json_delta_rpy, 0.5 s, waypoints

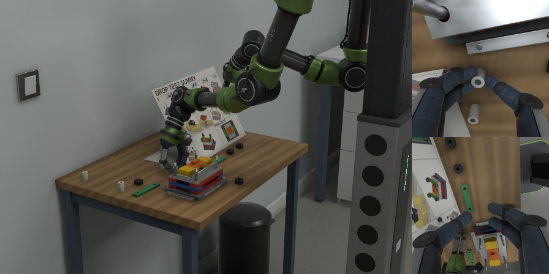R 435 -57 211, 0 1 -100, -99 10 0, 22, tips 0 -20 146, 12 19 146, -12 19 147. L 551 140 28, -2 -8 -100, 27 96 -8, 8, tips 0 13 144, 12 -12 146, -12 -13 146. Base. Camera -606 1761 848, 51 -79 -34, -84 -54 0

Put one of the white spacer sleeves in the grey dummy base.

{"right": {"position": {"x": 0.1, "y": -0.2, "z": 0.0}, "thumb": {"thumb_x": 0.0, "thumb_y": 0.4, "thumb_z": -0.3}, "index": {"index_x": 0.0, "index_y": -0.4, "index_z": -0.8}, "middle": {"middle_x": 0.0, "middle_y": -0.3, "middle_z": -0.1}}, "left": {"position": {"x": -7.1, "y": 7.1, "z": 64.4}, "rotation": {"roll": 0.4, "pitch": 0.2, "yaw": 0.0}, "grip": 0.00, "thumb": {"thumb_x": 0.0, "thumb_y": -8.2, "thumb_z": -2.6}, "index": {"index_x": 0.0, "index_y": 7.2, "index_z": -1.5}, "middle": {"middle_x": 0.0, "middle_y": 7.3, "middle_z": -2.2}}, "base": {"forward": -0.4, "left": -0.1, "turn_left": 0.0}}
